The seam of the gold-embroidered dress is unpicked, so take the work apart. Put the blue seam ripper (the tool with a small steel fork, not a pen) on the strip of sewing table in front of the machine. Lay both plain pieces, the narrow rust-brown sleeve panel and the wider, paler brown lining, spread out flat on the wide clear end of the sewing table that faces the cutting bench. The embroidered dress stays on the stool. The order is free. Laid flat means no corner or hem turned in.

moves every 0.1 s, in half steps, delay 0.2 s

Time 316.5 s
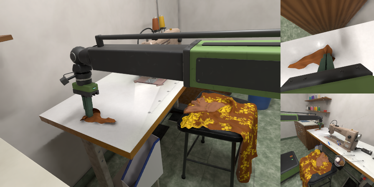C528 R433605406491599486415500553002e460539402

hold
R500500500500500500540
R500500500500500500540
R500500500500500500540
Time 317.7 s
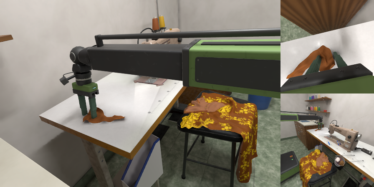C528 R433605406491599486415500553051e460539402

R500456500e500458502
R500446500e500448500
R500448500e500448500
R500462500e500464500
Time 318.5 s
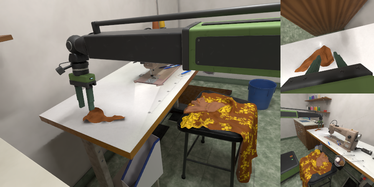C528 R433595406491599486415500553051e460529402

R500502500502510498497
R500502500501520496500
R500502500503532493495
R502502500502540491490
R502502500502544491500
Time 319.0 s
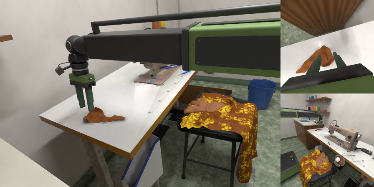C528 R433595406492599487420501560043e459529401

R502502500504546491496
R502502500504546491500
R502502500505546493495
R502502500505546493500
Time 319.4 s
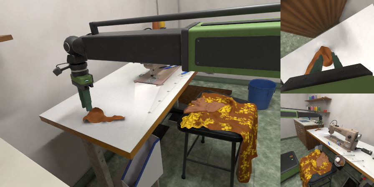C528 R433595406494599491439503579034e458529399

R502502500505546493495
R502502500505546493500
R502502500505546495496
R502502500505546495500
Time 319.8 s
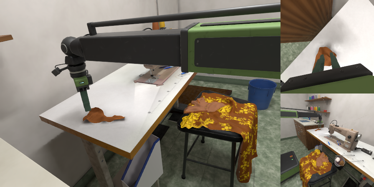C528 R433596406496600495460503591024e458529397

R502500500505546495495
R502500500505546495500
R502500500507544496497
R502500500507540496500
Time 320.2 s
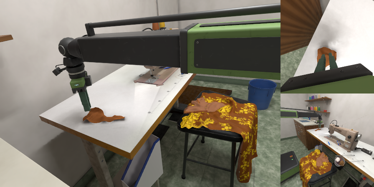C528 R434596406498600499490501599015e456529394

R500500500505534497500
R500500500504522499500
R500500500502512500500
R500500500500504500500
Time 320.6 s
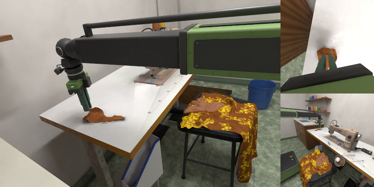C528 R434596406500600503509497600012e456529392

hold
R500500500
hold
R500504500
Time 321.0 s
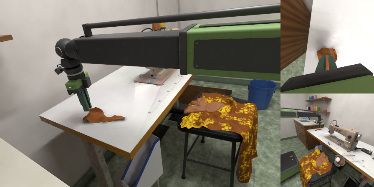C528 R434596406500600503512497599012e455529392

R500518500e502518500
R500534500e502534500
R500546500e502546500
R500544500e502544500
R500530500e500530500
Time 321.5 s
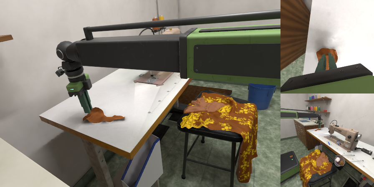C528 R434600406500600503512497599012e455533392

hold
hold
hold
hold
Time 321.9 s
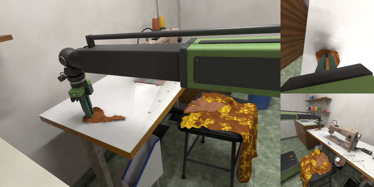C528 R434604406500600503512497599012e455537392

hold
R500502500
R500504500
R500508500
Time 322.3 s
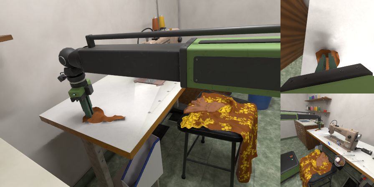C528 R434604406500600503512497599012e455537392

R500508500
R500510500
R500510500
R500512500
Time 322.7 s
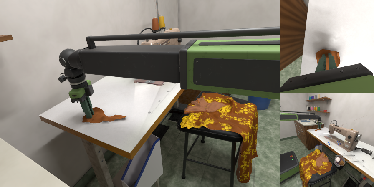C528 R434605406500600503512497599012e455538392

R500500500e500500500
hold
hold
hold
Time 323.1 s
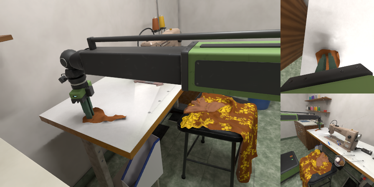C528 R434606406500600502512498599011e455539392

hold
R499500506502500500512
R500500512500500500524
R501500516
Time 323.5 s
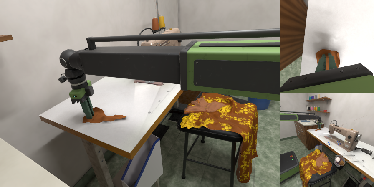C528 R434606406500600503512497599020e455539392

R502502518500500500514
R502500520
R502500518502500500512
R502500520
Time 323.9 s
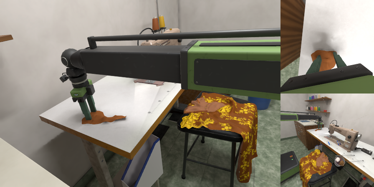C528 R434606409500600502512498599048e456539395

R502502518
hold
hold
hold
